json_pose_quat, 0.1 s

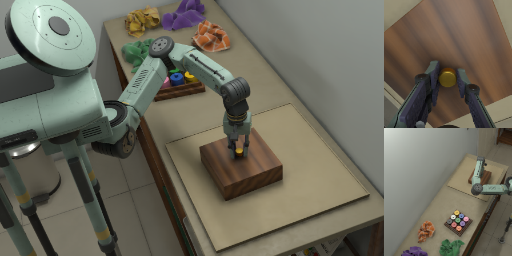R 607 -109 104, -1 0 -100, 87 -50 0, 26. Base. Camera 201 -1272 1290, 16 74 -65, 94 -31 -12
{"arm": {"position": [0.607, -0.109, 0.104], "rotation": [0.000, -0.865, -0.501, 0.004], "gripper": 0.026}, "base": [0.000, 0.000, 0.000]}

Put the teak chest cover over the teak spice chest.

{"arm": {"position": [0.607, -0.107, 0.112], "gripper": 0.000}}
